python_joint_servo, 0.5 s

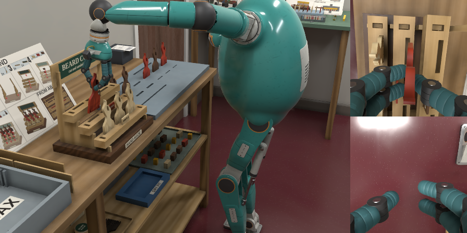R joints -3 60 -73 91 6 -31 -15, 18 -390 492, 2 -2 -100, 0 100 -2, 21, tips 0 -20 146, 12 18 146, -12 18 146. L joints 113 108 -110 69 -74 83 -20, 357 691 1086, 13 7 -99, 99 0 13, 2, tips 0 10 145, 12 -9 146, -12 -9 146. Torso joints 488. Base. Camera -377 1788 1586, 35 -83 -43, -92 -38 -1
right.servo_j([-0.058, 1.040, -1.281, 1.580, 0.112, -0.546, -0.259])
right.gripper.move(0.021)
right.move_thumb(0.000, -0.020, 0.146)
right.move_index(0.012, 0.018, 0.146)
right.move_middle(-0.012, 0.018, 0.146)
left.servo_j([1.966, 1.890, -1.926, 1.202, -1.291, 1.456, -0.357])
left.gripper.move(0.002)
left.move_thumb(0.000, 0.010, 0.145)
left.move_index(0.012, -0.009, 0.146)
left.move_middle(-0.012, -0.009, 0.146)
torso.move(0.488)
base.move(0.000, 0.000, 0.000)

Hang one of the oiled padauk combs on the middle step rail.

left.servo_j([1.933, 1.888, -1.942, 1.198, -1.274, 1.409, -0.373])
left.gripper.move(0.000)
left.move_thumb(0.000, -0.011, 0.133)
left.move_index(0.012, 0.008, 0.138)
left.move_middle(-0.012, 0.007, 0.138)
